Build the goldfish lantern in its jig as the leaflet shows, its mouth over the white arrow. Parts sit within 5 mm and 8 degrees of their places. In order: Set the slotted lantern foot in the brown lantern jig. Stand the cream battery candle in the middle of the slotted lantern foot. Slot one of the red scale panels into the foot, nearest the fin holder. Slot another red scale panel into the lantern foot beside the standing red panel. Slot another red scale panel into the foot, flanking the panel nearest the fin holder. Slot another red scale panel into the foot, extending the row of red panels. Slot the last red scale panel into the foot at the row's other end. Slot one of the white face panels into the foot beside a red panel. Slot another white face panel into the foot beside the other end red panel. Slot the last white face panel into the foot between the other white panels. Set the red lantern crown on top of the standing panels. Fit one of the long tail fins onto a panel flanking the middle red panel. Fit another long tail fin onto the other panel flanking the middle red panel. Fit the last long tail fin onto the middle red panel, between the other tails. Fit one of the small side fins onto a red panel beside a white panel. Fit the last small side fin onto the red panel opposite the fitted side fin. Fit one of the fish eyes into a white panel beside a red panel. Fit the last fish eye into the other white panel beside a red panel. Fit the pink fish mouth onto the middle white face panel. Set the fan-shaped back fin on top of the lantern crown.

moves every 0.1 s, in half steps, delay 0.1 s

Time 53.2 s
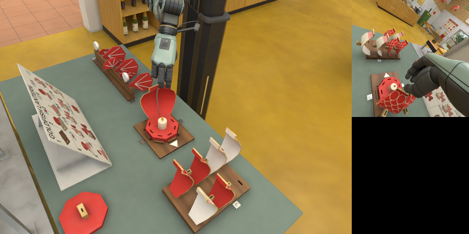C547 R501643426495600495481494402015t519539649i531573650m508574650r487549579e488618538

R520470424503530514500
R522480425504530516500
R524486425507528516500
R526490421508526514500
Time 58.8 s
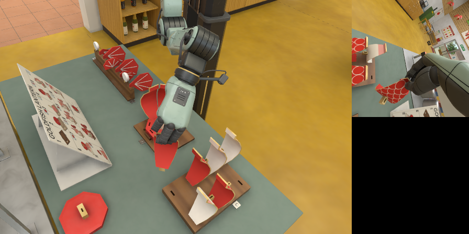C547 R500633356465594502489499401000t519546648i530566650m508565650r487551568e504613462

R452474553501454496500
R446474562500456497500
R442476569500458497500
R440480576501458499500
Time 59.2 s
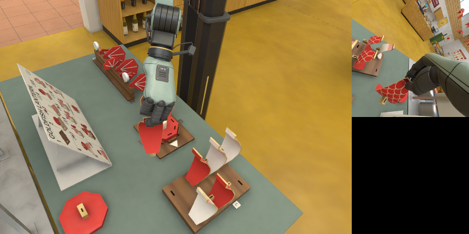C547 R490627367469595490524497403000t519546648i530566650m508565650r487551568e495618474

R443490582501456499500
R450502586501456499500
R460512587501454501500
R471522585501454501500
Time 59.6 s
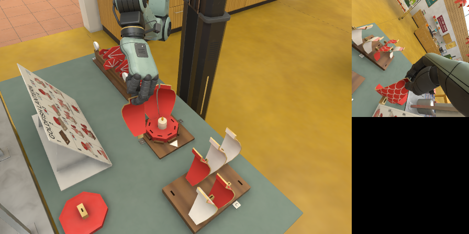C547 R479624384475594479555496417000t519546648i530566650m508565650r487551568e489621486

R483532582503452500500
R491540579503450500500
R498548578503450500500
R505554576503448500500
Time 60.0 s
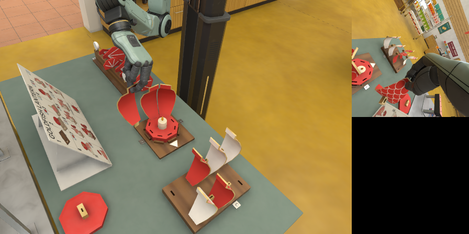C547 R475630402483594469582496443000t519546648i530566650m508565650r487551568e490623497

R512556572503448500500
R518558567503452500500
R522550548504464499500
R524532524504480499500
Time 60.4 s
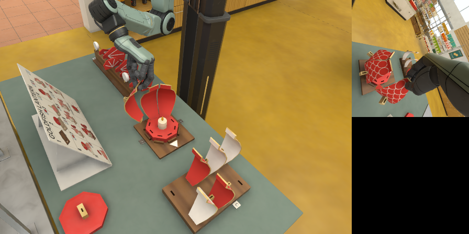C547 R478642418495593464598497478000t519546648i530566650m508565650r487551568e493623505

R517518509503492500500
R508510503
hold
hold
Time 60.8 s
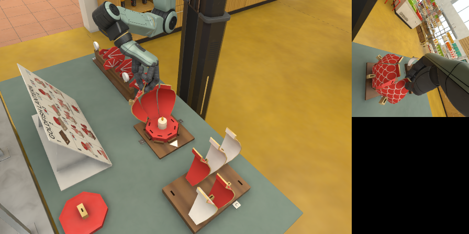C547 R482646421499594465599497487000t519546648i530566650m508565650r487551568e495623507

R500500500501500499500
R507502499501498499500
R513504499500496500500
R516506499501494501500
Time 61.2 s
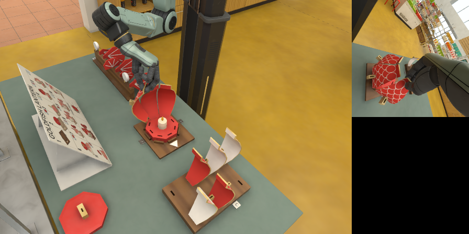C547 R483647421500594466599496488000t519546648i530566650m508565650r487551568e495623507

R514506500
R508504500500498500500
R503502500
R499502499
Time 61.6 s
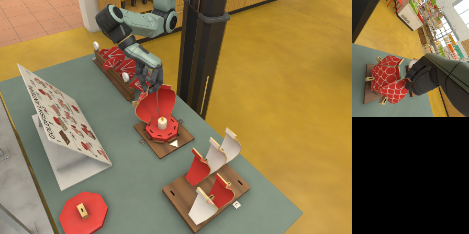C547 R485648421500594466600497491000t519546648i530566650m508565650r487551568e495623507

R499502499
hold
hold
R500500497
R500500494
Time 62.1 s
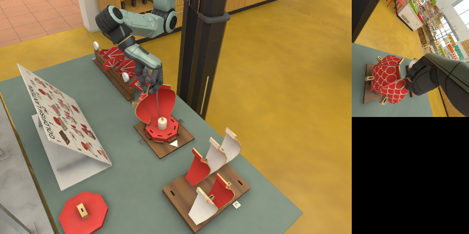C547 R485648421500594466600497491000t519546648i530566650m508565650r487551568e495623507

hold
R500504500
R501506501
R501508501
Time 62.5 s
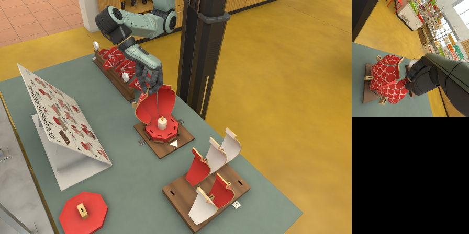C547 R485649420500594466600497491000t519546648i530566650m508565650r487551568e495623507

R500506500t500511497i500495498m499494497r500501500
R499504499
hold
hold
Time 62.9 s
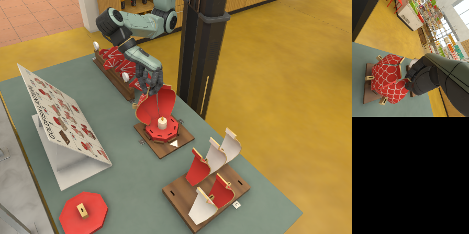C547 R485650420500594466600497491000t519546649i531565650m508565650r487552568e495623507

hold
R501508501
R501516501
R501518504499500501500
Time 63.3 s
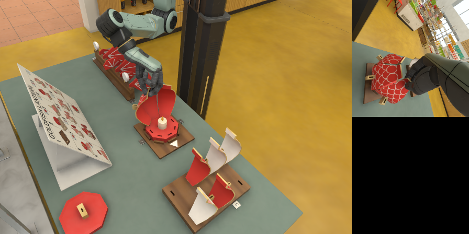C547 R485651420500594466600497491000t519546649i531566650m508565650r487552568e495623508

R501516504
R501510501497502500500
R500506500
hold
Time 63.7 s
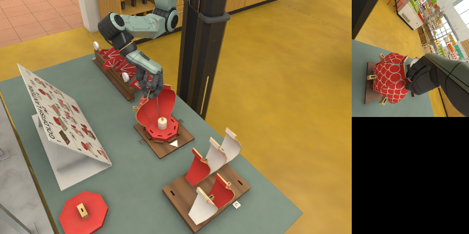C547 R485654421499593465599497490000t519546649i531565650m508565650r487552568e497623510

hold
R500500500t501508498i499496499m500496498
Rt500503499i500499499m500499499
Rt500499500i500501500m500501500
R500502500
Rt500499500i500501500m500501500
Ri500501500
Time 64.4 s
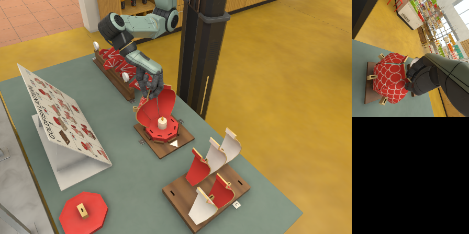C547 R485654421499594465599497490003t519544649i531567650m508566650r487552568e497623510

Rt500497500i500503500m500503500
Rt500495500i500505500m500506500r500499503
Ri500505500r500499506
Rr500499506
Rr500499506
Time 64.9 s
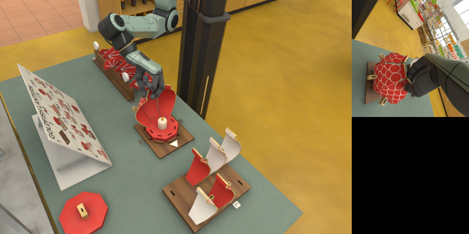C547 R485654421499594465599497490014t519539649i531572650m508572650r487551572e497623510

R500496500t501500500r500498505
R500478500r500498505
R500460497501502501500
R509450480503516500500i499500500
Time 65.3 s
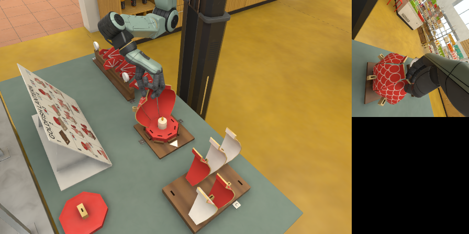C547 R485652421499593464599497490015t519539649i531573650m508573650r487549578e496623510

R519446462507530499500
R524450451509538497500
R526456446507542499500
R529460444507542499500
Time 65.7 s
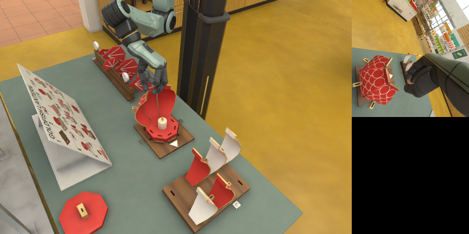C547 R488641414493595470596498471015t520539649i530573650m508573650r487548580e494623505

R533462442507542496500
R537468441506542494500
R540472438504544493500
R546478435504544493500
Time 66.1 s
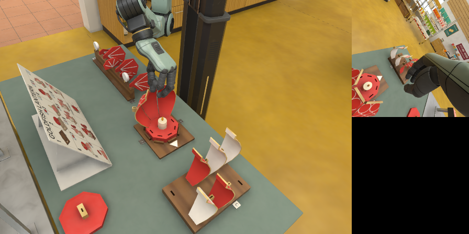C547 R496633400486597481579499438015t520539649i530573650m508573650r487548580e492623495

R548482432504544493500
R554486430503544492500
R558490428501544490500
R558492428501544490500
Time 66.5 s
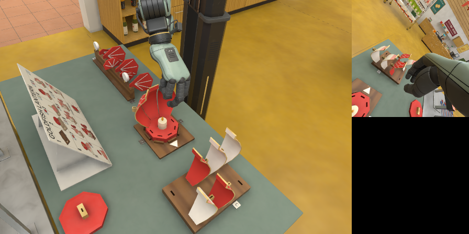C547 R508629385487599490553498415015t520539649i530573650m508573650r487548580e495621483

R558494428499544490500
R558498428499546490500
R557500430499546490500
R553500431497546489500
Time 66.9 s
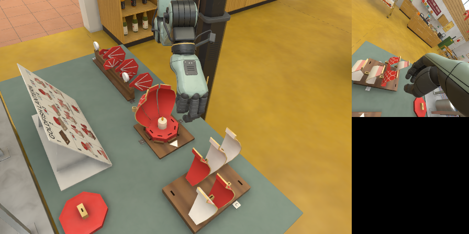C547 R519628371491599494525497403015t520539649i530573650m508573650r487548580e500618474

R548502435496546490500
R543504438496548490500
R540508444496548490500
R536512448494546489500
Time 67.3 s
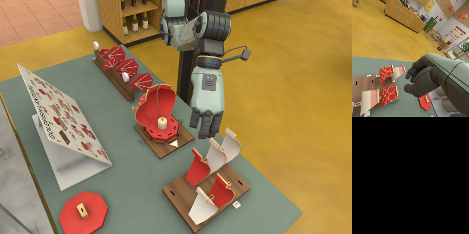C547 R530628356497600495489495401015t520539649i530573650m508573650r487548580e508612462

R533516451493546490500
R527522456494546491500
R526526461494546491500
R523532466494544491500
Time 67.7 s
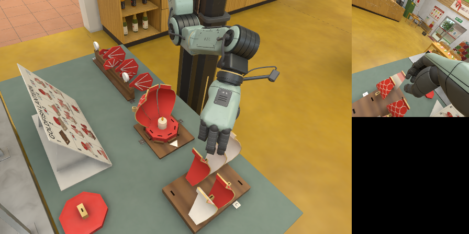C547 R539632344504600491451494413015t520539649i530573650m508573650r487548580e518604452

R520536469494544491500
R517542472493542493500
R513546476493536493500
R507542487496522496500
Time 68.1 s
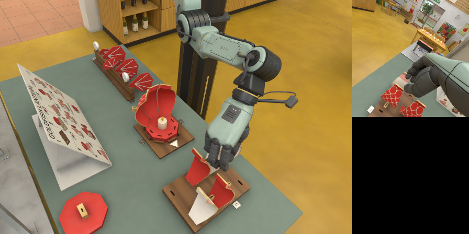C547 R544640337506599485425495434015t520539649i530573650m508573650r487548580e524598445

R501534496497510500500
R499520499
hold
hold
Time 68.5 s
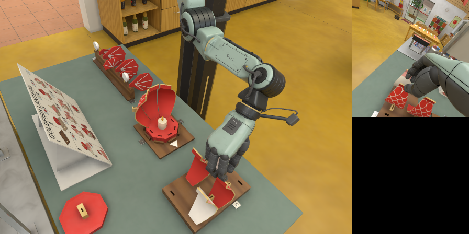C547 R544646336506598483420494440015t520539649i530573650m508573650r487548580e525597445

hold
hold
R497516500501500499500
R496532499
R496538499
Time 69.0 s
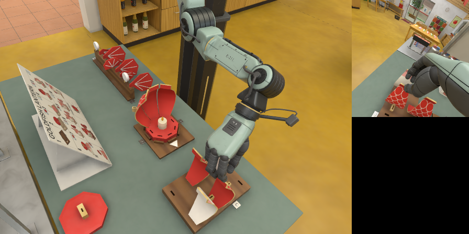C547 R544648336506598483420495440015t520539649i530573650m508573650r487548580e525597444

R496536499t500503500i500499500m500498500
R497528500t500506500i500496500m500495500
R497516500500500497500i500496500
R499508499t500505500i500495500m500495500
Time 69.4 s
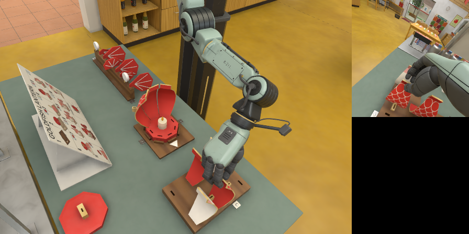C547 R543655335506598484420495440010t520542649i530572650m508571650r487548580e524596444

R496504499501500499500t500505500i500495500m500495500
R494502497503500497500t500505500i500495500m500495500
R493502496503500497500t500502499i500498500m500499499
Rt500507497i500498499m500498498r500500499
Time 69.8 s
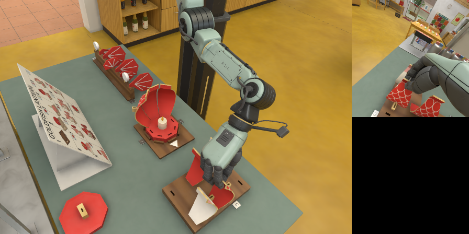C547 R542657335508598485420497440002t520545650i531566650m508566651r487548580e524596443

Rt501511496i499497498m500496497r500500497
R500500500t501514496i499495498m500494498r500500496
Rt501512496m500494498r500500496
R500498500r500500497
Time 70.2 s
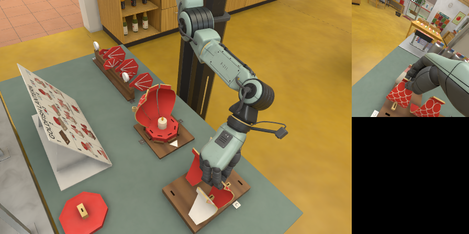C547 R542657334509599485420498440001t520547649i531566650m508566650r487548577e523596443

R500486500m499494497r500500497
R500472500r500500497
R500466503r500501497
R504464507500500497500r500501497
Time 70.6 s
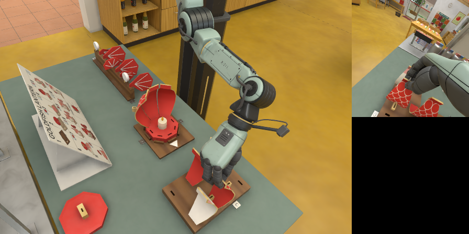C547 R542654334509598485420498440000t520546649i531566650m508566650r487548573e523596443

R524460524499502496500
R544454544496504496500r500501498
R559456560494504494500
R569462570494502494500r500501498
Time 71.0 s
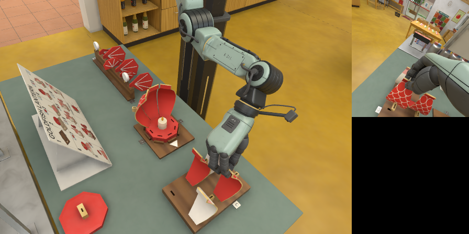C547 R547645339511598483419499441000t520547649i531566650m508566650r487550569e524599447

R573472577497500494500
R574482578500498494500r500502499
R572494581504494496500
R565504585507492496500
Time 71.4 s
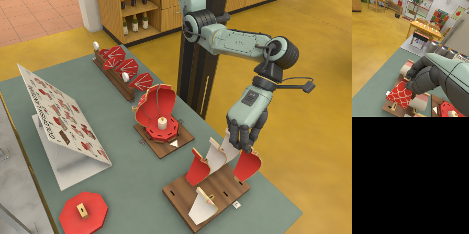C547 R563638355516597480419501441000t520547649i531566650m508566650r487551567e529604457

R550512594509490497500
R531518599508488500500
R501516603508488500500
R474514602507488501500
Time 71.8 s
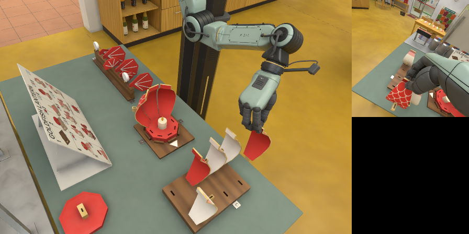C547 R574641379518597486424505435000t520547649i531566650m508566650r487552567e527612472

R451510596504490501500
R437506587504494501500
R427502583503496503500
R423502579
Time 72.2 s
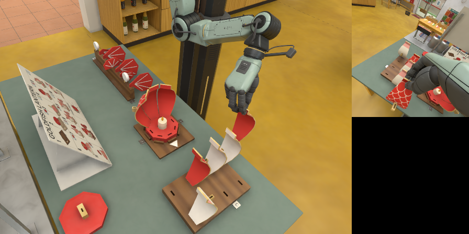C547 R564642397519598489428506431000t520547649i531566650m508566650r487552567e517618484

R419500574500500503500
R416500572499500504500
R413500569499502504500
R411502566499506504500
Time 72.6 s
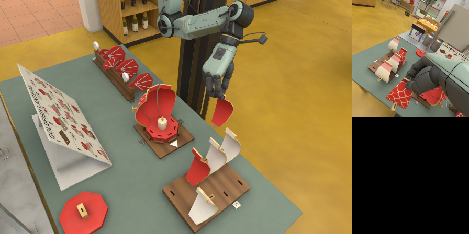C547 R547642413517598489429504430000t520547649i531566650m508566650r487552567e501623500

R409504562499510507500
R406506556497512508500
R409512542497514508500t502512496i499494497
R416516526499514507500
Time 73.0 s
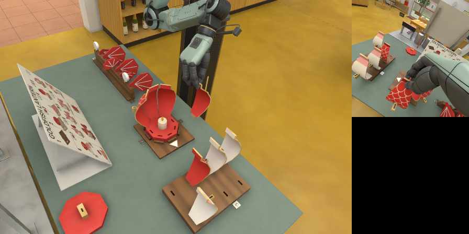C547 R524643428512598485424499436000t520547649i531566650m508566650r487552567e483622519

R438518505500510506500
R462516493
R483510489500502503500
R496504496
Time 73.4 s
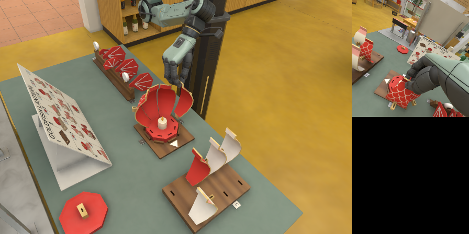C547 R512646429508598484420497440000t520547649i531566649m508566650r487552567e481621525

R500502500
hold
R500500500
hold
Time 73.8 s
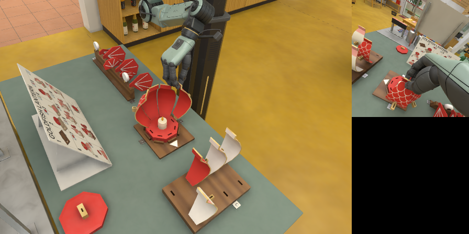C547 R512647429508598484420496440000t520547649i531566649m508566650r487552567e481621525

hold
R493502496501498501500
R487502493503496500500
R486504491504496499500
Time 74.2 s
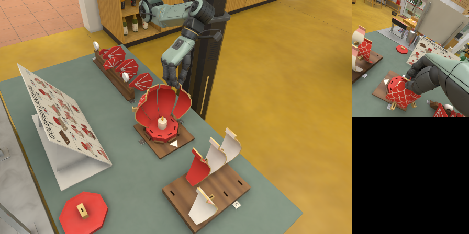C547 R511647428507599485420496440000t520547649i531566649m508566650r487552567e481621525

R489504491506496500500
R494502494
R499502499
R500502500
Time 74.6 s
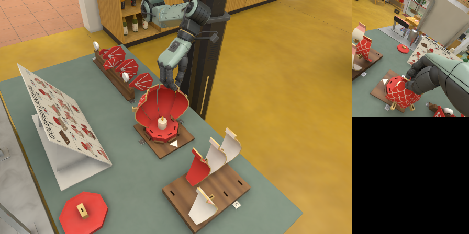C547 R509648427508599488422499438000t520547649i531566649m508566650r487552567e483621525

R500502500
R500502500
hold
hold
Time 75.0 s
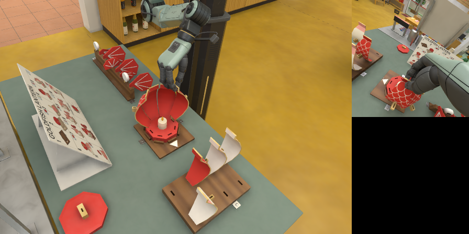C547 R509648427508599488422499438000t520547649i531566649m508566650r487552567e483621525

hold
hold
R499502499
R499506499
R500508500
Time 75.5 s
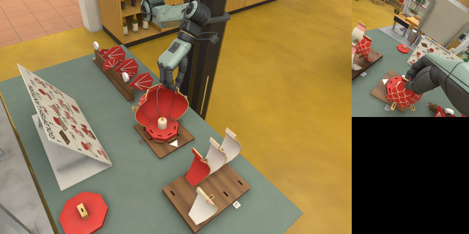C547 R509649427508599488422499438000t520546649i531566649m508566650r487552567e483621525

R500508500
hold
hold
hold
R500508500
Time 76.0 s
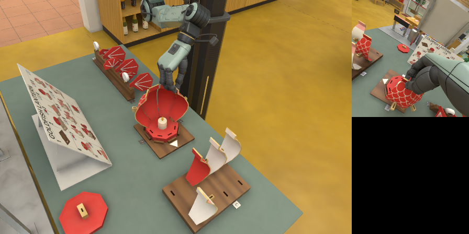C547 R509650427508599488422499438000t520546649i531566649m508566650r487552567e483621526

R500514500
R499516501
R499514501
R500508500
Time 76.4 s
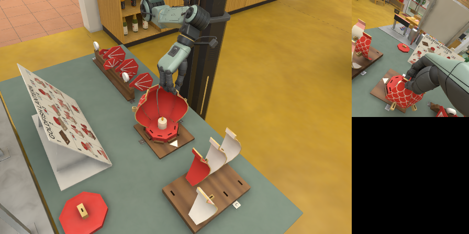C547 R509652427508599488422499438000t520546649i531566649m508566650r487552567e482621526

R501504499
hold
R500502500
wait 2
Rt500506498i499497499m500497498
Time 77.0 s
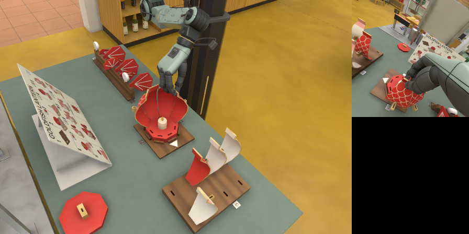C547 R509653427508599488422498438001t520546649i531566649m508566650r487552567e482621527

R500500500t500501500i500499500m500499500
Rt500499500i500501500m500501500
R500502500i500501500
Rt500500499i500501500m500501500
Rt500499500i500502500m500502500
Rt500495500i500505500m500505500r500500501
Rt500494500i500506500m500506500r500498505
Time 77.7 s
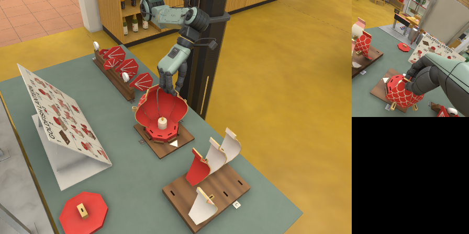C547 R509654427508599488422499438005t520544649i531569649m508568650r487552567e482621527

Rt500496500m500504500r500499506
Ri500501501r500499506
Rt499500500r500499506
R500496500r500498505
